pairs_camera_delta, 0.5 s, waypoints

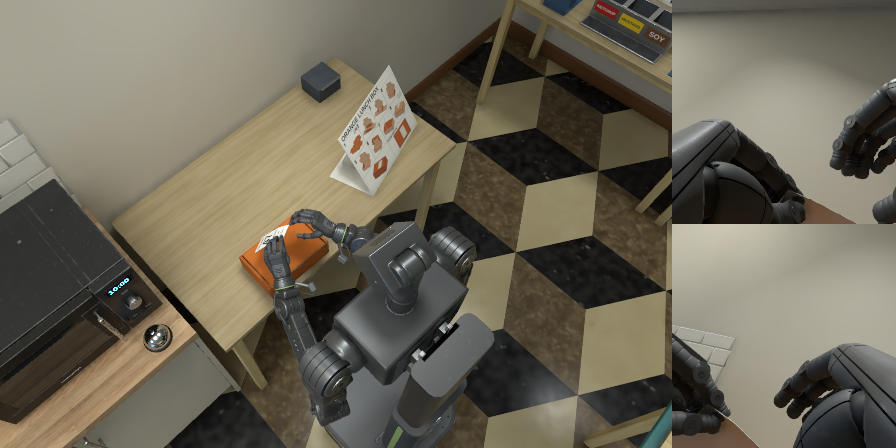R -119 15 1605, -92 15 37, -36 -74 -58, 40, tips 13 13 104, 17 66 105, 3 66 105, -11 66 102, -23 68 92. L -164 47 1594, -7 -77 63, 29 59 75, 0, tips 13 -36 104, 17 -44 105, 4 -43 103, -10 -41 101, -23 -42 92. Base. Camera 2437, -2 -48 -87

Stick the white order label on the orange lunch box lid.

R: position x=-3 y=+2 z=-1 rotation rx=+0.2 ry=-0.2 rz=+0.0 grip=+1 thumb thumb_x=+0 thumb_y=+0 thumb_z=+0 index index_x=+0 index_y=+0 index_z=+0 middle middle_x=+0 middle_y=-1 middle_z=+0 ring ring_x=+0 ring_y=+0 ring_z=+0 little little_x=+0 little_y=+0 little_z=+0 | L: position x=+2 y=+0 z=-1 rotation rx=+0.1 ry=-0.3 rz=+0.3 grip=+1 thumb thumb_x=-2 thumb_y=-18 thumb_z=-8 index index_x=-1 index_y=+17 index_z=-9 middle middle_x=+0 middle_y=+3 middle_z=-2 ring ring_x=+1 ring_y=+4 ring_z=-2 little little_x=+0 little_y=+0 little_z=+0 | base forward=+0 left=+0 turn_left=+0.0
